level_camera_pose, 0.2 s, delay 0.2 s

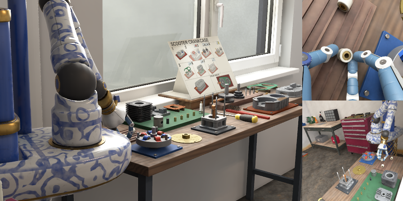R -88 549 1801, 39 81 44, 74 0 -67, 20, tips 0 -35 147, 8 5 146, -8 5 146. Base. Camera 567, 0 22 98, 100 -1 0
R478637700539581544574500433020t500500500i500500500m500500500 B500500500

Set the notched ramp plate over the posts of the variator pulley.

R478637700539581544574500433001t500513498i498498499m507496497
